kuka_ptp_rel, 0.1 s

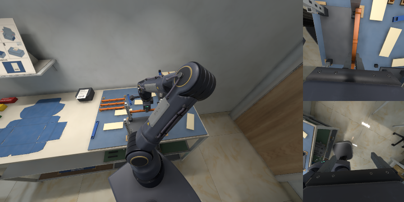R joints 11 3 18 82 -21 97 4, 390 -297 396, 0 0 -100, 0 -100 0, 110. L joints -32 42 -103 123 43 54 59, 254 428 136, 0 0 -100, 50 86 0, 11. Torso joints 574. Base. Head 53 49. Camera 19 62 725, 40 53 -75, 80 -61 0

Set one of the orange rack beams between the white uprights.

L: PTP_REL {A1 -0.07, A2 -0.01, A3 0.11, A4 0.34, A5 0.14, A6 -0.32, A7 -0.13}
L: GRIP(0.1)
